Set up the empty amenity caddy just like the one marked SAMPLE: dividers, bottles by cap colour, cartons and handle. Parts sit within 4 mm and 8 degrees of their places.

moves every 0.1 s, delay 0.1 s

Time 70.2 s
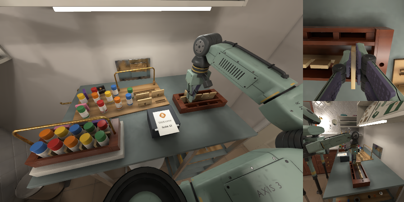C543 R552589351501600500402501480007e580552268 E492543

R500506500500500500500
hold
hold
R500500500500500500510
R500500500500500500508
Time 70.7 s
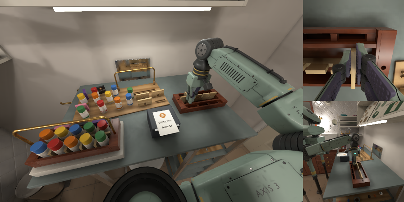C543 R552591351500600500402500480007e581552268 E492543

hold
hold
hold
hold
R500494500
R500488500e497491500
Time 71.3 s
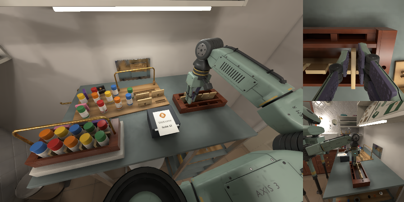C543 R552591351500600500402500480015e580552268 E492543

R494485502500501500500
R488486505500504500500
R482491507500510500500
R480496508500515500500
R480498508500518500500
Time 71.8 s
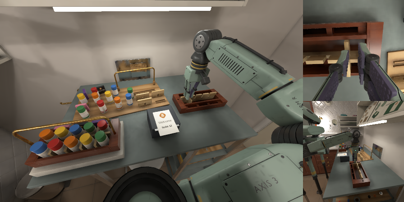C543 R546584353500600500401500490015e577547272 E492543

R481499507500519500500e492488509
R480499507500520500500e491487508
R480499507500519500500
R479499508500519501500e495502515
R479499508500520501500e496505517
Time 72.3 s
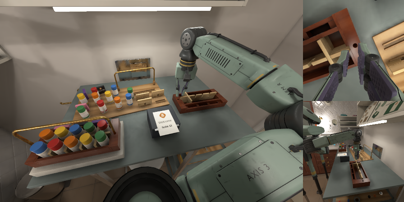C543 R535583357500600500403501526015e573543279 E492543

R480500508500519500500
R479499508500519500500
R477499508500520500500
R478500508500519500500e491498514
R479500508501519500500e493504516
